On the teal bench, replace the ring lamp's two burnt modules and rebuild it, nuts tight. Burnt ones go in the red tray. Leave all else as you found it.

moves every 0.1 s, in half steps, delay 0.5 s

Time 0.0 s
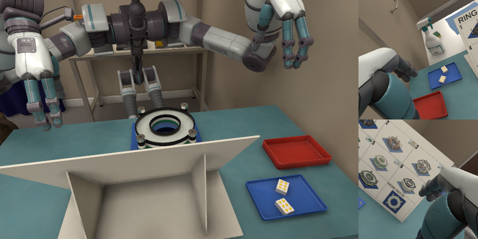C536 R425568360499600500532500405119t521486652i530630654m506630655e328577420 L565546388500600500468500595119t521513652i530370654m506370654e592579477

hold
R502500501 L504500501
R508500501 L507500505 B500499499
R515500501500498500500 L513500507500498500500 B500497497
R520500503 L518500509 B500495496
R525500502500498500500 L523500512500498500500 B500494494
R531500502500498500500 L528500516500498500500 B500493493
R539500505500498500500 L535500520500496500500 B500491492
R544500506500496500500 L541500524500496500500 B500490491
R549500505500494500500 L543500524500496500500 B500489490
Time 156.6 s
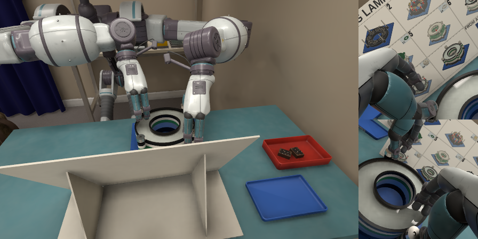C536 R468598398500600499524500403024t503542648i534586655m509587654e350544402 L511596364499600499503501600030t542464651i534414654m509413654e569559492

Lt503493500
hold
L499502501
hold
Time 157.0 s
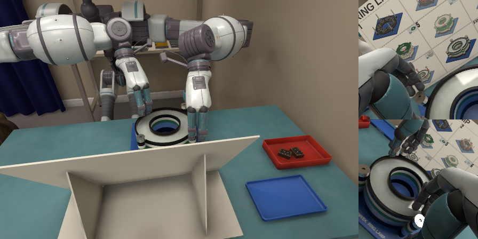C536 R468598404500600499535499407051t527515654i534586655m509587654e345545401 L512597371500600498490502599048t517482653i534414654m509413654e570560495

hold
hold
hold
R501500499500484500500t499501500i500498500m500498500 L500500500500486500500t500498500i500501500m500502500
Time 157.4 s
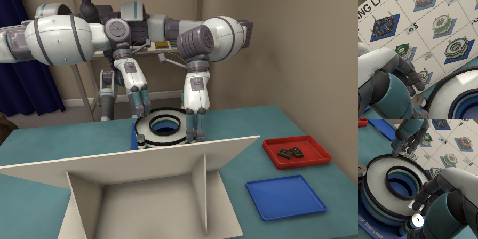C536 R467598404500600499535499406038t522528653i534586655m509587654e344545401 L511597370500600499491501600038t521472653i534414654m509413654e570560494

R501500499500472500500t499505500i500495500m500495500 L500500500500472500500t500495500i500505500m500505500
R499500499500478500500t500508500i500492500m500492500 L499498499500478500500t500491500i500508500m500508500
Rt500511500i500490500m500490500 Lt500489500i500510500m500510500
Rt500505500i500495500m500495500 Lt501497499i499501500m500501500
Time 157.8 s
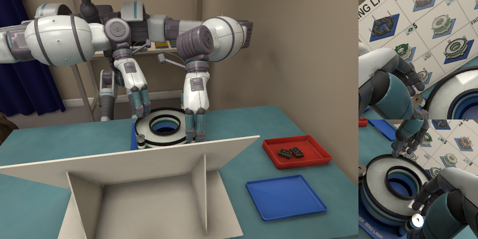C536 R467598404500600500535500406037t522529653i534586655m509587654e344545401 L510597370500600499491501600037t521471653i534414654m509413654e570560494

Rt500499500i500495500m500495500 Lt501491498i499504499m500504499
Rt501506498i499498499m500499499 Lt502484495i499506498m499507497
R499502499501506499500t502515496i499495498m500495498 L500502500500506500500t501482495i499508498m499508497
R500502500501534499500t502523493i498492497m500493496 L500502500500534500500t501486495i499505498m500506497
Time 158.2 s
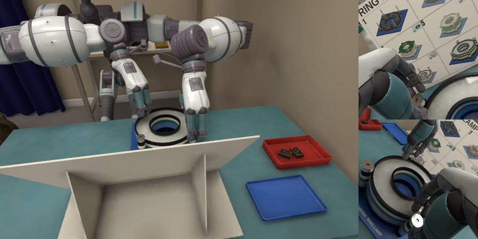C536 R467598403500600499548500412026t521534654i534580655m509581654e341546402 L510597370499600499477501597025t521465654i534420655m509419654e569560492

R501500499500564500500t502522493i499491497 L500502500500564500500t501484495i499506498m500506497
R504500499500578503500t503522494i498489497m499492497e586472503 L501502499500578500500t500488496i499505498m500505498
R503500500500580503500t505521494i498490497e587430514 L501500499500578503500e503496508
R501498499499572501500t509521494m499491496e581400523 L499500499500570503500t496488496i499506498
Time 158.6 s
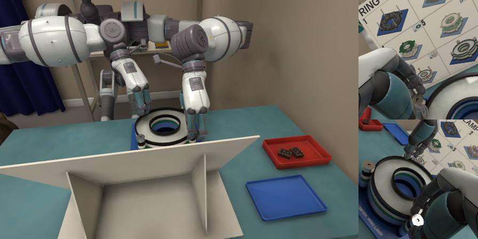C536 R467598404500600499547500412019t521536653i534575654m509575654e341546402 L510597370500600499478501598017t522460653i533424654m509423654e569560492

R500498497499544501500i498492497e551428519 L497500497499544501500t495486495i499507498m501505498
R497498497499516501500 Lt494483495i499508498
R497498497t513521494m500490496 L497500497t494482494i499508498m500507497
hold
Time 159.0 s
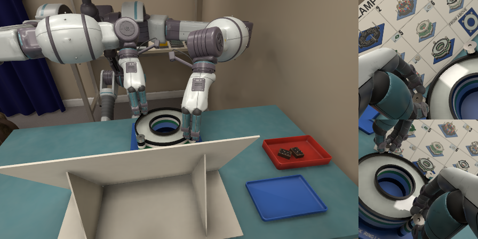C536 R467599404501600501503501400014t515540652i534573654m509575654e351544402 L511597370500600499524501597015t526459652i533423654m508424653e570560495

R499500499500500500500 Lt493482493i499506498
hold
Rt513521494
hold
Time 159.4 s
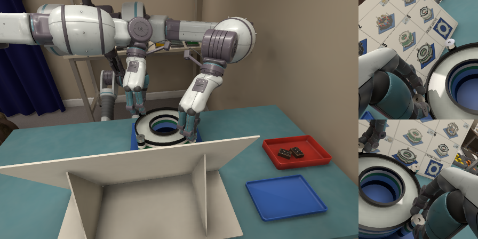C536 R467598404501600500478500403014t514540652i534573654m508575653e361530405 L511597370499600498548502587015t527459652i533424654m509424653e570560495

Rt511517496i498493498m499492497 Lt494486496i500505499m500505498
Rt504507499i499497499m500497499 Lt497495498i500502499m500502499
Rt499500500i500501500m500501500 Lt500501500i500499500m500499500
Rt500499500
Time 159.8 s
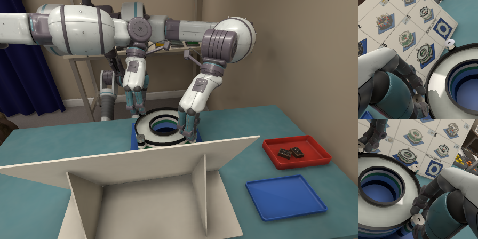C536 R467599404501600500478500402014t515539652i534573654m509575654e361530405 L510597370499600499548502588015t526459652i533425653m508424653e570560495

Ri500501500m500501500 Li500499500m500499500
Rt501500500i500501500m500501500 Lt499500500i500499500m500499500
Rt501498500i500502500m500503500 Lt499502500i500497500m500497500
Rt503494500i500508500m500507500 Lt498507500i500493500m500493500
Rt505491500i499511500m500509500 Lt496509500i500492501m501493501
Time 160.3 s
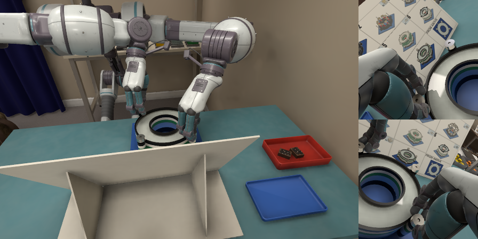C536 R467598404501600500478500402017t515538653i534575654m509576654e361530405 L510597370499600499548502587018t527461652i533424653m508423653e570560495

Rt505493500i499509500 Lt496507500i500493501m501494501
Rt503497500m500504500
Rt502500500
L501498501i500498500m500498500
R500486500500502500500e506472508 L503478503500496500500t499504500i500495500m500495500
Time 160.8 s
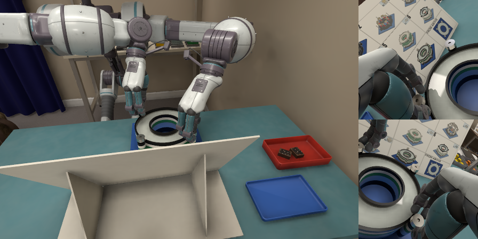C536 R467598404501600500478500403027t517533653i534580654m509581654e361530405 L510597370499600499548502587027t526466653i533419653m508418653e570560495

R499470499t501498500i500502500m500503500e502444516 L506456508500490500500t499508500i500492500m500492500
R489456492500496500500t500495500i500505500m500506500e483446514 L516450524500478500500t499510500i500490500m500490500
R474454486500490500500t500491500i500509500m500509500 L526456536500466500500t500511500i500489500m500489500
R461458479500488500500t500489500i500511500m500511500 L532464542501462499500t500512500i500489500m500489500
R456460474500488500500t500489500i500511500m500511500 L535470542501462499500t500512500i500489500m500489500
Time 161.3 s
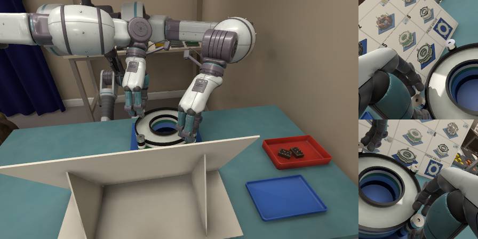C536 R467599404501600500478500403037t521529653i533587654m509586654e361530405 L510597370499600499548502587037t522471653i533414654m509413654e570560495

R454464470501486501500t500489500i500511500m500511500 L538472545501462501500t500511500i500489500m500490500
R453468471501486501500t500489500i500511500m500511500 L536472546501464501500m500493500
R453468471500486500500t500490500i500509500m500509500 L536472546501464499500
R453468471500486500500 L536474546501462499500
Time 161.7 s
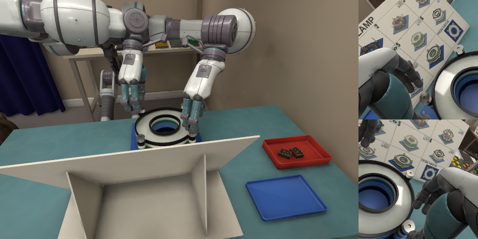C536 R465592402500600500479500402044t521526653i533590654m509590654e358520407 L513589373499600498537502593055t521479653i533405654m509404654e571558500

R453470471500488500500 L536474546501462499500
R456472474500488500500 L536474546501464499500
R463476478500490500500 L536476543501464499500
R474482483500492500500 L532478539503468500500
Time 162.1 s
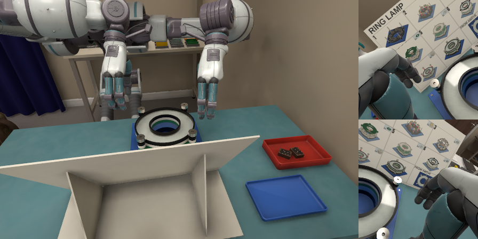C536 R456584397500600500489500401071t521513653i533604654m509604654e343518408 L521582383499600499509501600082t521493653i533391655m509391654e573556511

R486492492 L520486525503480500500
R496498496
hold
hold
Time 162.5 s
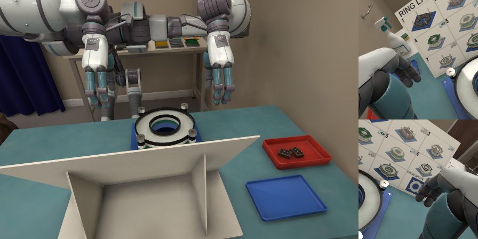C536 R444576390499600500500500400086t521505653i534611654m509611654e329517410 L530576394499600499478501597086t521495653i533388655m509389654e574555520

hold
R499500501
L500500500
L503500500
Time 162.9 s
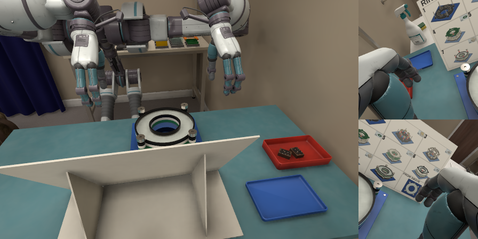C536 R441574388500600500504500400086t521505653i534611654m509611654e324517411 L534572400499600499462501593086t521495653i533388655m509389654e574555523

R501500501
hold
hold
hold
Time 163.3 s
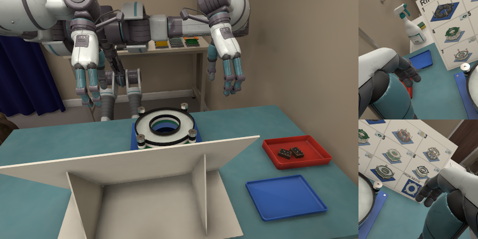C536 R441574388499600500504500400086t521505653i534611654m509611654e324517411 L534573400500600500462500593086t521495653i533388655m509389654e574555523

hold
hold
hold
hold
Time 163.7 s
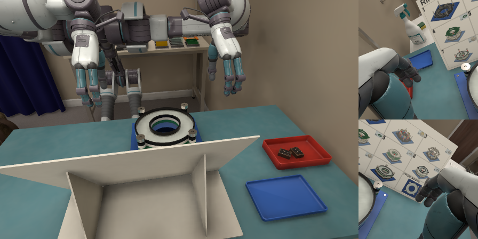C536 R441574388499600500504500400086t521505653i534611654m509611654e324517411 L535573400500600500463500593086t521495653i533388655m509389654e574555523

hold
hold
hold
hold
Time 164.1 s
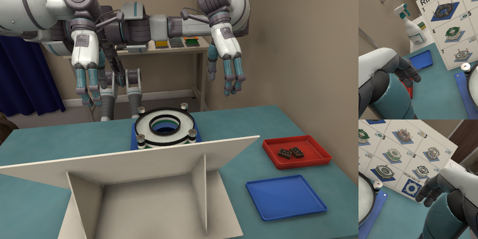C536 R441574388499600500504500400086t521505653i534611654m509611654e324517411 L535573400500600500463500593086t521495653i533388655m509389654e574555523

hold
hold
hold
hold
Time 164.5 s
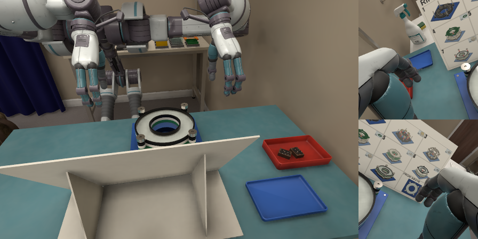C536 R441574388499600500504500400086t521505653i534611654m509611654e324517411 L535573400500600500463500593086t521495653i533388655m509389654e574555523

done
